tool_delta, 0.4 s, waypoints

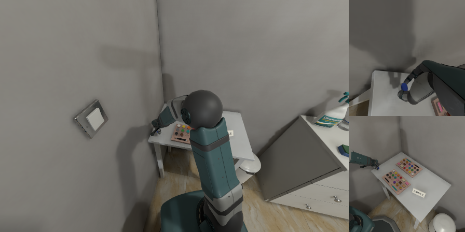R -116 646 535, 7 100 6, -58 0 81, 10, tips 15 29 124, 15 65 125, 6 44 69. Base. Camera 687, 0 68 73, 100 0 0

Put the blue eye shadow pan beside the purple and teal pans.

R439445492502500515490t501509498i501492498m500500497 B500500500
